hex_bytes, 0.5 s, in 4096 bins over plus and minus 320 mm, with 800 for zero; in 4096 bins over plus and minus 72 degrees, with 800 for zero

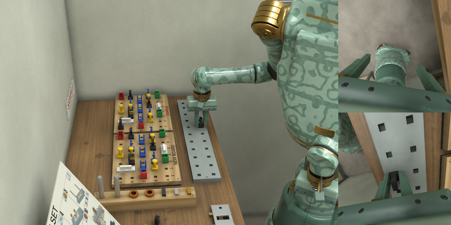R 128 940 1458, 1 100 0, -100 1 -8, 21. L 401 875 891, 0 100 0, -85 0 52, 110. Base. Camera 1774, 0 52 85, 100 0 0

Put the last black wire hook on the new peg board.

80C80C6F0800800800FFF800800800800800800000800800800
